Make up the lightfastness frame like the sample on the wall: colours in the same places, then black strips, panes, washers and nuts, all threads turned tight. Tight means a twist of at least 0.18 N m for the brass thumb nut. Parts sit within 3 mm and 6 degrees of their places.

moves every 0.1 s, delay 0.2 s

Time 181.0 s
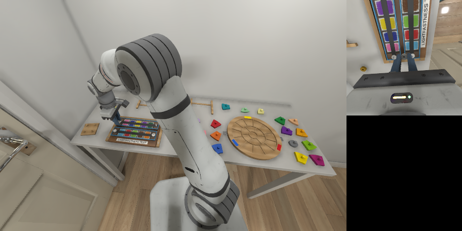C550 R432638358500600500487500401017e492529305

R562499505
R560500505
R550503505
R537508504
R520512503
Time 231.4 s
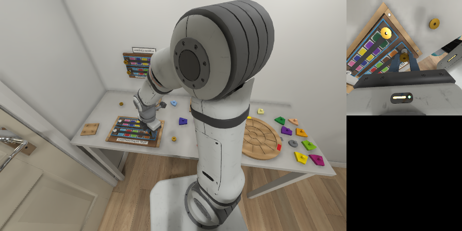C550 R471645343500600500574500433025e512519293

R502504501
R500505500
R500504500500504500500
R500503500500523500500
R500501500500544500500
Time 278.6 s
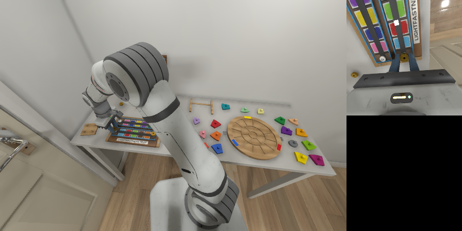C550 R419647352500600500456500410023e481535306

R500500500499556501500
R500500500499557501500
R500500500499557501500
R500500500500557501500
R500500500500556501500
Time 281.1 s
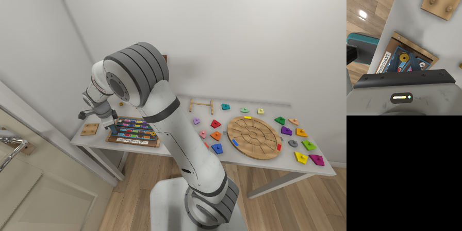C550 R419647352500600500435500576030e481535306

R500500500500441500500
R500500500500441500500
R500499500501441500500
R499499500501441500500
R500500500501441499500
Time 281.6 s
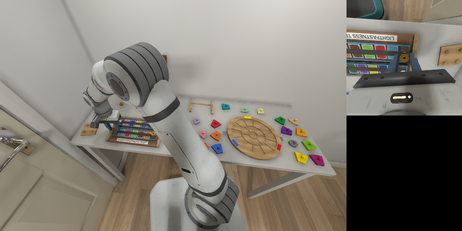C550 R419647352500600500403500476030e481536306

R500500500501441499500
R500500499500441499500
R500499500500441500500
R500500500500441500500
R501500500501441499500
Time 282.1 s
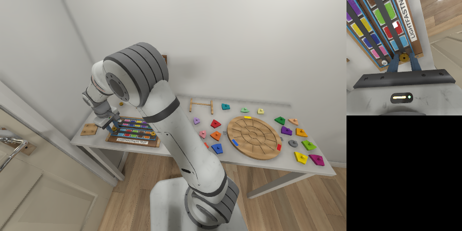C550 R419647352500600500477500403030e481536306

R500500500501441499500
R500500500500441500500
R500500500500441500500
R500499500501441500500
R500499500501441500500
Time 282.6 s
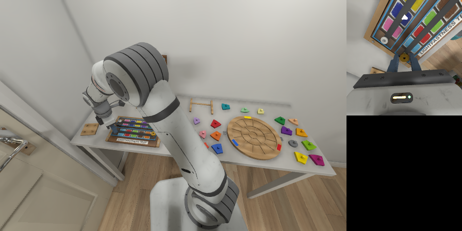C550 R419647352500600500576500435030e481536306

R500500500501441499500
R500500500500443499500
R500500499500456500500
R501500500500471500486
R501500500500486500500
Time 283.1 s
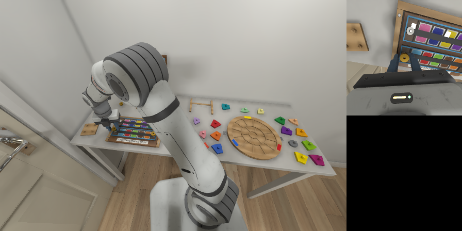C550 R419647352500600500595500530030e481536306

R500500500500501500500
R500499500500525500500
R500499500500546500500
R500499500500555501500
R500499500500556501500
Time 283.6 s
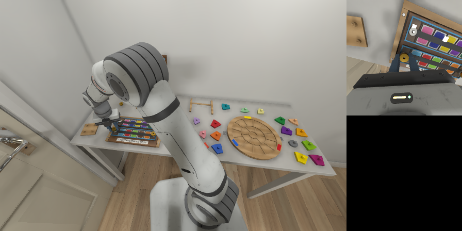C550 R419647352500600500600500508023e481536306

R500499500500556501490
R500499500499556501500
R500499500499557501500
R500499500499557501500
R500499500500556500500
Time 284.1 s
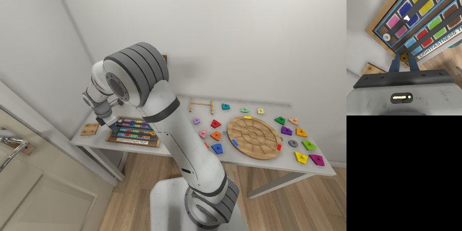C550 R419647352500600500557500418023e481535306

R500499500499556500500
R500499500499557501500
R500499500500557501500
R500499500499557501500
R500499500499556501500
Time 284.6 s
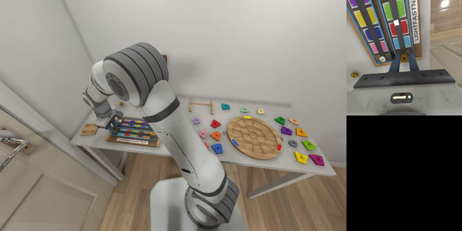C550 R419647352500600500456500410023e481536306

R500499500499556501500
R500499500500557501500
R500499500500557501500
R500499500499556501500
R500499500499556501500
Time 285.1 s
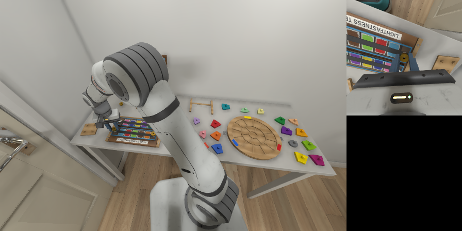C550 R419647352501600500400501493023e481536306

R500499500500557501500
R500499499500557501500
R500499499500557501500
R500499499500556501500
R500499500500556501500
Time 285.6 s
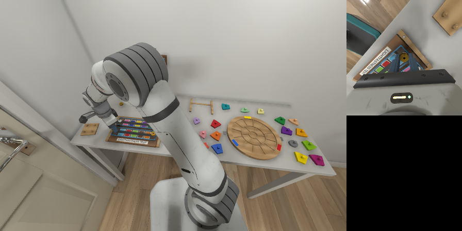C550 R419647352501600500445500584023e480536306

R500499500500557501500
R500499500500553501500
R500499500500533501500
R500499500500512501500
hold
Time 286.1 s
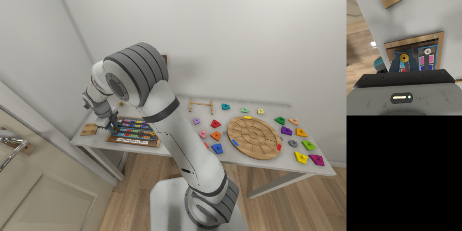C550 R419647352500600500532500595023e481536306

hold
hold
R500499500500500500500
hold
R500498500
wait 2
R500498500500498500510
R500498500500492500507
R500498500500472500500
R500499500500452500500
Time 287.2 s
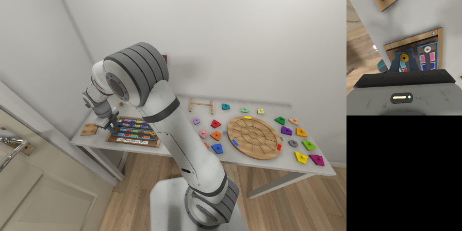C550 R419647352500600500529500596025e481536306

R500501500500443499500
R500501499501441499500
R501500499501441500500
R501499500500441500500
R500500501500441499500
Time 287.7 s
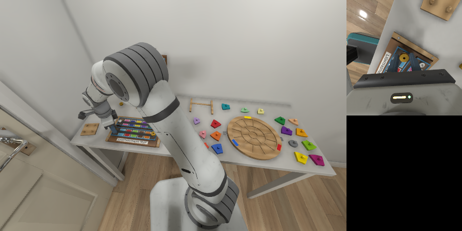C550 R419647352500600501435499576030e481535306

R500500500500441499500
R500500499500441500500
R500499500501441500500
R500500500501441500500
R500500500500441499500
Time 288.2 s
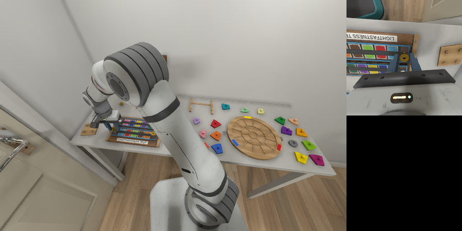C550 R419647352500600500403500476030e481535306

R500500500500441499500
R500500500501441500500
R500499499501441500500
R500499500501441499500
R500500500500441499500
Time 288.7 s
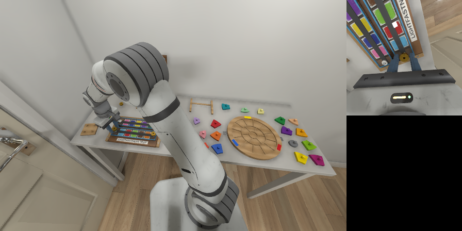C550 R419647352500600500477500403030e481535306

R500500500500441499500
R500500500501441500500
R500500500501441500500
R500500500500441500500
R500499500500441499500
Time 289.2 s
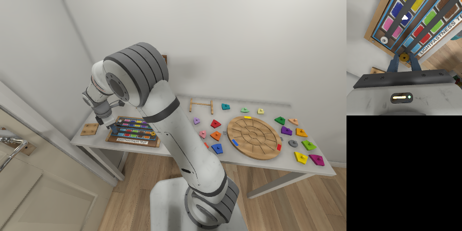C550 R419647352500600500576500435030e481536306

R500500500501441499500
R500500500501443500500
R501500500500456500500
R501499500500471500486
R500499500500486500500
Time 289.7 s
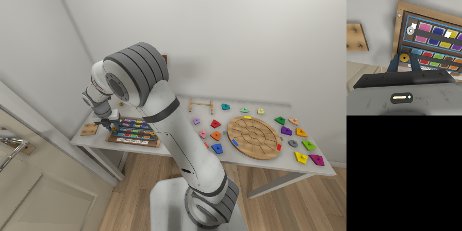C550 R419647352500600500595500531030e481536306

R500500500500501500500
R500500500500525500500
R500500500500546500500
R500500500500555501500
R500500500499556501490
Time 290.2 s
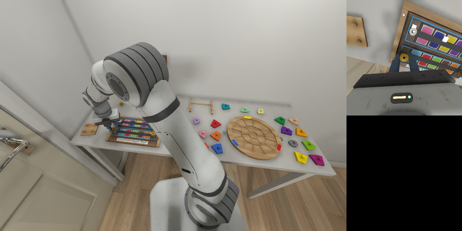C550 R419647352500600500600500508023e481536306

R500500500499556501500
R500500500500557501500
R500500500500557500500
R500500500499556501500
R500500500499556501500
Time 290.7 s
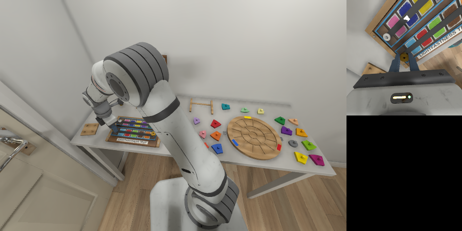C550 R419647352500600500556500417023e481536306

R500500500500557500500
R500500500500557500500
R500500500499556501500
R500500500499556501500
R500500500499557501500
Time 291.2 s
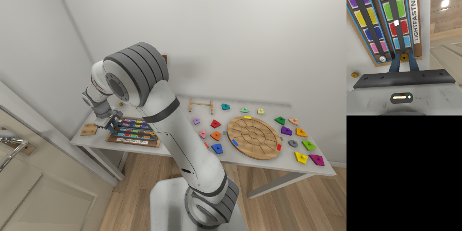C550 R419647352500600500457500410023e481536306

R500500499499557501500
R500500499499556501500
R500500499499556501500
R500500499499557501500
R500500499499557501500
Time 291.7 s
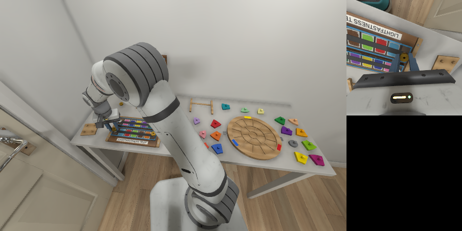C550 R419647352500600500400500493023e481536306

R500500500499557501500
R500500500500556501500
R500500500500556501500
R500500500500557501500
R500500500500557501500
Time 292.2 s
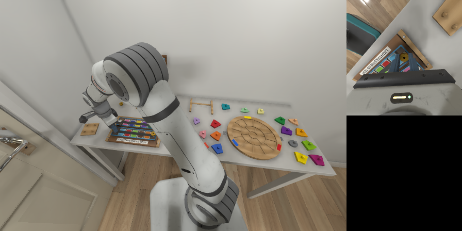C550 R419647352500600500445500583023e481536306

R500500500500556501500
R500500500500552501500
R500500500500533501500
R500500500500513500500
hold
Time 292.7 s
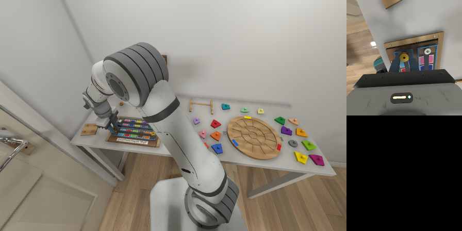C550 R419647352500600500532500595023e481536306

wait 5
R500501500
hold
hold
R500501500500497500510
R500501500500491500507
R500501500500473500500
R500501500500453500500
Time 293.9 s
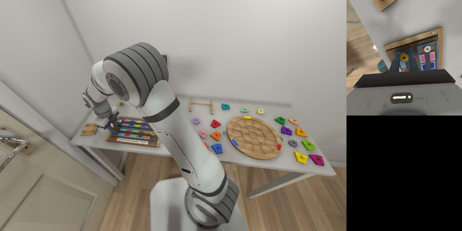C550 R419647352500600500531500595023e481536306

R500499500500443500500
R500499500501441499500
R500500500501441499500
R500500500500441500500
R500500500500441500500
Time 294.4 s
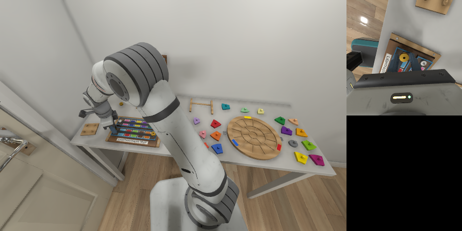C550 R419647352500600501444500583030e480536306

R500500500500441500500
R500500500501441499500
R500500500501441499500
R500499500500440499500
R500499500500441500500
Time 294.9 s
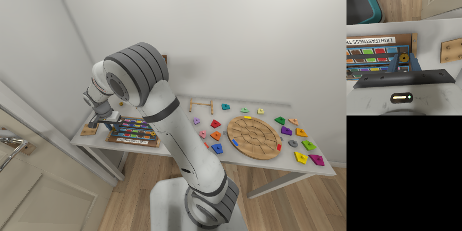C550 R419647352500600500401500488030e480536306

R500500500500441500500
R500500500501441499500
R500500500501441499500
R500500500500441500500
R500500500500441500500
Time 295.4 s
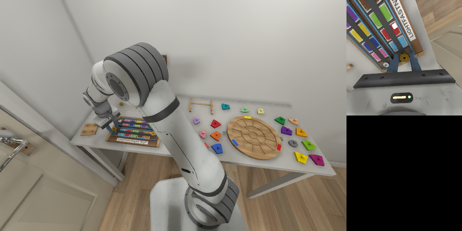C550 R419647352500600500466500406030e480536306

R500500500501441500500
R500500499501441499500
R500500499501441499500
R500500500500441500500
R500500500500441500500
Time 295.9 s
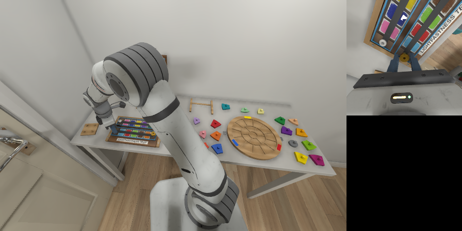C550 R419647352500600500569500427030e480536306

R500499500501441500500
R500500500501443500500
R500500500500456499500
R500500500500471499486
hold
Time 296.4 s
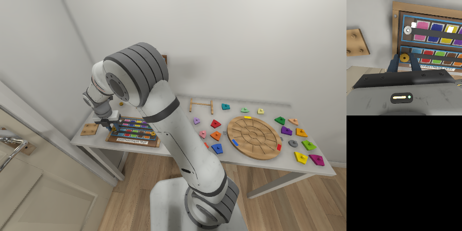C550 R419648352500600500597500525030e480536307

R501499500500501501500
R500500500500524501500
R500500500500545500500
R500500500500554500500
R500500500499555500500
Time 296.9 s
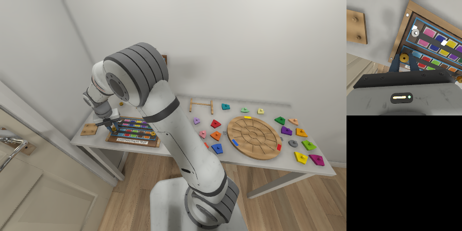C550 R419648352500600500598500519023e480536306

R500500500499556501490
R500500500500556501500
R500500500500556500500
R500500500500556501500
R500500500500556501500
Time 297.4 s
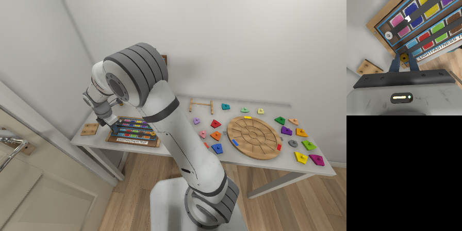C550 R419648352500600500566500425023e480536307

R500500500499556501500
R500500500499555501500
R500500500499555501500
R500500500499556500500
R500500500499556500500
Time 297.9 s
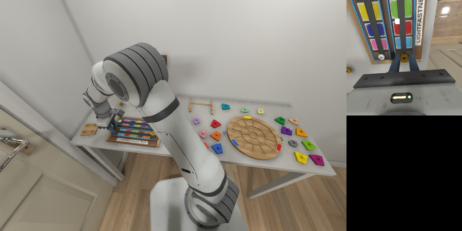C550 R419648352500600500470500405023e480536306

R500500500499556501500
R500500501500556501500
R500500501500556501500
R500500500500552501500
R500500500500532501500
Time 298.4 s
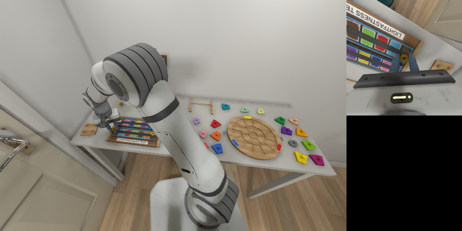C550 R419648352501600500402501478023e480536307

R500500500500512501500
hold
hold
R500500500500524501500
R500500500500548501500
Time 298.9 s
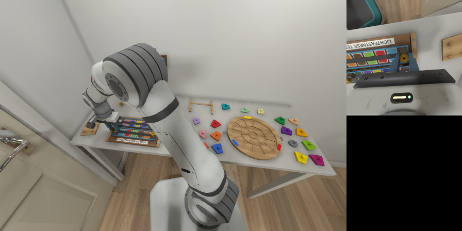C550 R419648352501600500402501518023e480536307

R500500500500557501500
R500499500500558501500
R500499500499559501500
R500500500499556501490
R500500500500535500500
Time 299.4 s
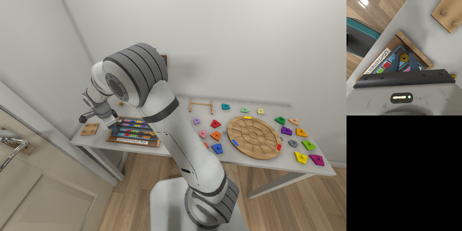C550 R419648352500600500450500587026e480536307

R500500500501513500500
hold
hold
hold
R500500500500500500490
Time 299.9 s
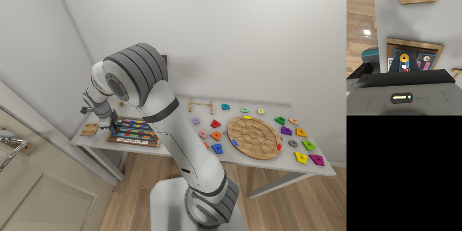C550 R419648352500600500491500600023e480536306

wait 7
R500500500500500500510
R500500500500500500508
hold
hold
hold
hold
hold
hold
R500494500
R500487502500498500500
R499480508500491500500
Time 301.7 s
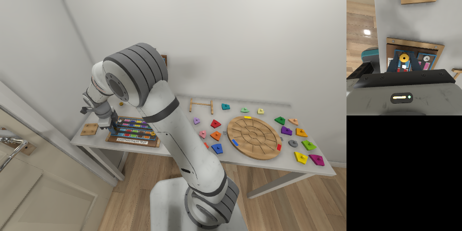C550 R419648352500600500491500600031e481536306

R498479516500483500500
R496486526500474500500
R495495533500467500500
R495500536500464499500
R495500535501464499500
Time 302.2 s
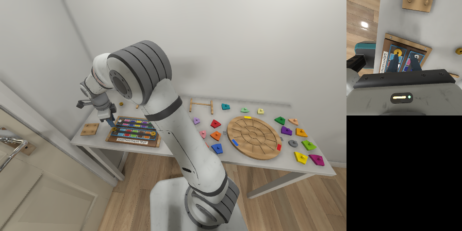C550 R417639360500600500461500592031e481537310

R495500535501463500500
R495500536500463500500
R495500536500463500500
R495500535501463500500
R495500535501463500500
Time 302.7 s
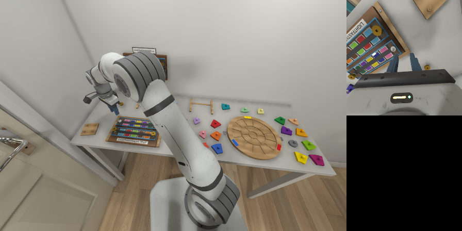C550 R415639380500600500412500547031e477547321

R495500536500463500500
R495500536500463500500
R495500535501464500500
R495500533501465500500
R495503531501468499500
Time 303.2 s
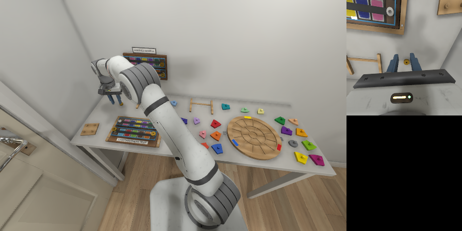C550 R412639399500600499402500479031e473562333

R497512521501478500500
R498521509500489500500
R499518502
R500513501
R501506500
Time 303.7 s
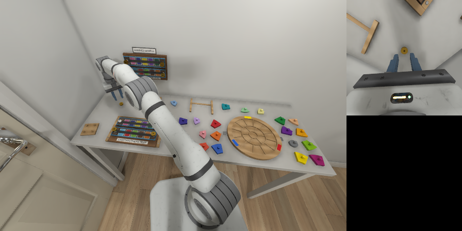C550 R410645410500600500418500442031e470575340

hold
hold
hold
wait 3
R499511500500494500500
R498521500500489500500
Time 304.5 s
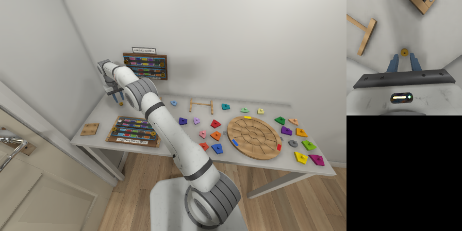C550 R410647410500600500418500442031e470575340

R499520500500492500500
R500511500
R501506499500499500500
R500505500500499500486
R500503500
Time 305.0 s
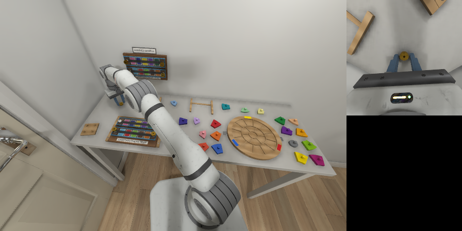C550 R410655410500600500425500434031e469578341

hold
hold
hold
hold
R500500500500501500490
hold
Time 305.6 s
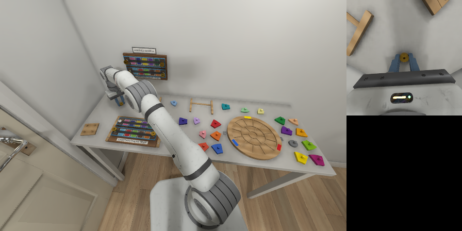C550 R410656410500600500425500433024e469578341

hold
hold
R500493500
R500484499
R500470498501498500500
R501462495500495500500
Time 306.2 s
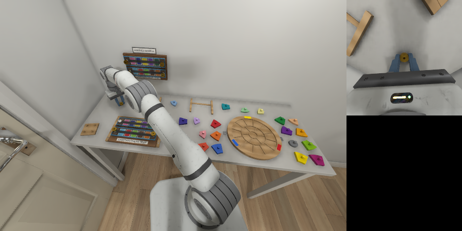C550 R410654410500600500425500434023e469577341

R504467482500483500500
R506480467500469500500
R508490459500462499500
R508497459500461499500
R508500459500461499500
